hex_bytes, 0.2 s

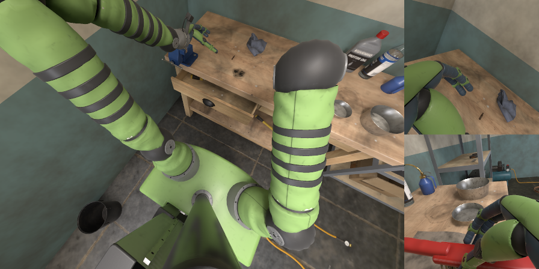R 555 587 470, 44 75 49, 82 -12 -56, 35, tips 16 20 147, 24 69 144, 6 70 144. L 42 434 636, 82 53 20, 27 -5 -96, 118, tips 15 27 141, 23 -110 144, 6 -110 144. Camera 688, 0 93 36, 100 0 0

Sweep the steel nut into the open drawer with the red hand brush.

75384087A7E88017FAD55800800800800800800800800800800800800800800800000800800800800800800800800800
